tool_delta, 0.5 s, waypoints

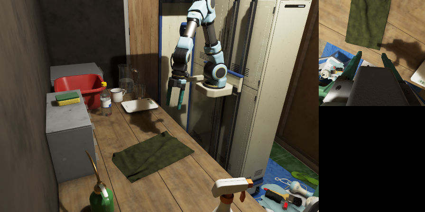R 76 487 1035, -13 98 -17, -72 2 69, 61. Camera 676, 0 43 90, 100 -1 0

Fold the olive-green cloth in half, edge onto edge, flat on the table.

R662463587501504511469
